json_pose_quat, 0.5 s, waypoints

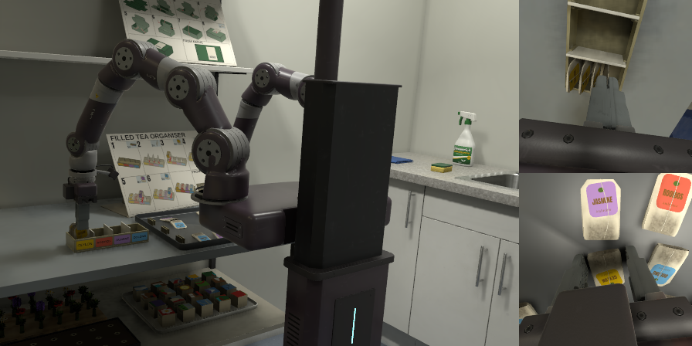R 444 -70 19, 14 1 -99, 9 -100 0, 50. L 430 390 71, 7 0 -100, -100 0 -7, 1. Base. Camera -887 774 475, 79 -58 -18, -58 -81 5
{"right": {"position": [0.444, -0.070, 0.019], "rotation": [0.003, -0.996, -0.046, -0.071], "gripper": 0.050}, "left": {"position": [0.430, 0.390, 0.071], "rotation": [0.023, -0.706, 0.708, -0.026], "gripper": 0.001}, "base": [0.000, 0.000, 0.000]}

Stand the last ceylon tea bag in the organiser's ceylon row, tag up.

{"right": {"position": [0.444, -0.070, 0.018], "rotation": [0.002, -0.996, -0.050, -0.071], "gripper": 0.028}, "left": {"position": [0.429, 0.389, 0.066], "gripper": 0.016}}
